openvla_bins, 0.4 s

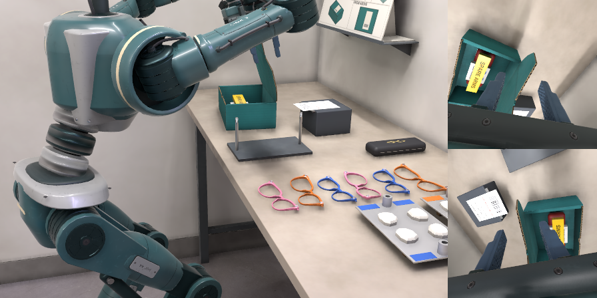R 119 -261 1381, 24 85 46, -96 28 -1, 52. L 82 -362 1655, 29 92 26, 90 -36 26, 52. Base. Camera 484, -1 -93 -36

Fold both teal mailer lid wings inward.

128 128 128 128 128 128 120 124 129 127 122 106 120 120 128 128 128
